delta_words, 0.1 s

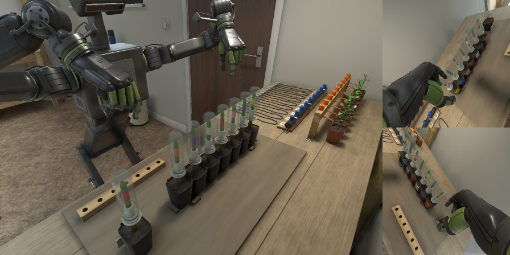R -170 219 443, 0 100 0, 98 0 -22, 34, tips 15 13 125, 15 80 126, 6 44 74, -10 40 66, -21 39 60. L 125 218 768, 1 100 0, -30 1 96, 35, tips 15 -13 125, 15 -81 126, 7 -44 74, -10 -40 66, -21 -39 59. Base. Camera 520, -2 51 86, 100 3 0

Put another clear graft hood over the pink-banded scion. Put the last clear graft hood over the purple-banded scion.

done
